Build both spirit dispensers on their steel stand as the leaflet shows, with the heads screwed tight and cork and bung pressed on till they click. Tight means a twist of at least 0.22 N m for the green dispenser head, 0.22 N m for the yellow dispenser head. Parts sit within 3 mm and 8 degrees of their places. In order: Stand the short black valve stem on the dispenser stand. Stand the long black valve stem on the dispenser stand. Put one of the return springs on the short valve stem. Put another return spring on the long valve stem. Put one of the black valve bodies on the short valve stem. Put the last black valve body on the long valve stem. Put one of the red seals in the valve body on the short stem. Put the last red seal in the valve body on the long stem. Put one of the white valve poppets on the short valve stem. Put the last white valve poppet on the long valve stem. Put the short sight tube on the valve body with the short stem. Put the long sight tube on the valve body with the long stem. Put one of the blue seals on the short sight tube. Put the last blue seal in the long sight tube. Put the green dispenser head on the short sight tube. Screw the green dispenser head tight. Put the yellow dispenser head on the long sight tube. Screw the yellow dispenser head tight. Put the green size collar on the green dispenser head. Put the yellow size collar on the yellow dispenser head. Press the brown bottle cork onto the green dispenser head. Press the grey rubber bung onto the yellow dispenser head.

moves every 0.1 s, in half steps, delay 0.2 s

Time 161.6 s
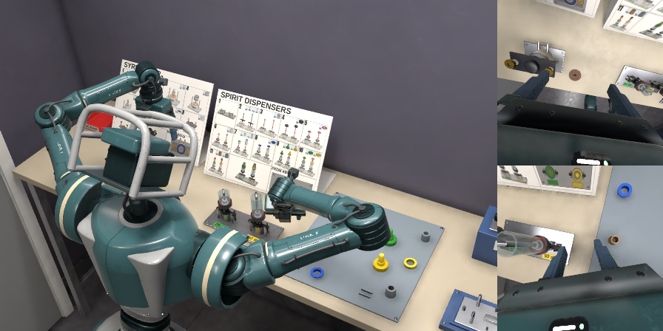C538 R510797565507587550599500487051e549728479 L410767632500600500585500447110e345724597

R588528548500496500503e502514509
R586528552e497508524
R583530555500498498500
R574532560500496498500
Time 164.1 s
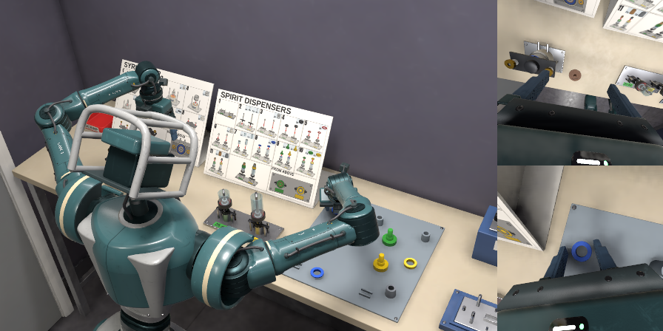C538 R547818594504587550600500492044e547743496 L410767632500600500585500447110e345724597

hold
hold
R500498500
R500484500
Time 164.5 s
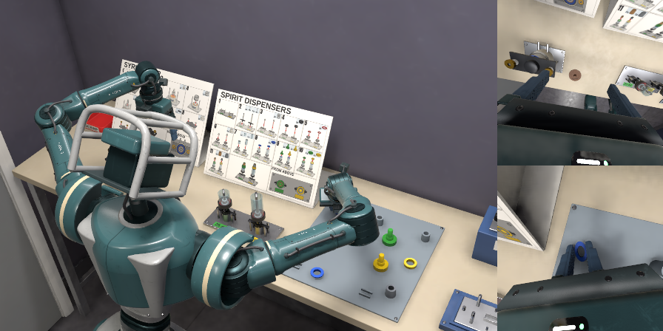C538 R547818594504587550600500492022e547743496 L410767632500600500585500447110e345724597

R500464500
R500438500e500464488
R500418500500502500500
R500404502
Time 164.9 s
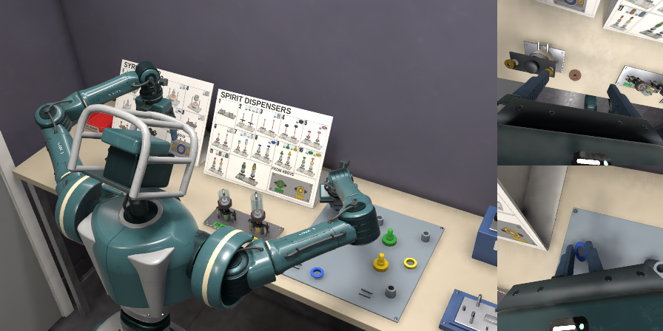C538 R547813594504587550600500492022e547741495 L410767632500600500585500447110e345724597

R498398502500502500500
R486396497500502500500
R464404495500502500500
R436428493500504500500
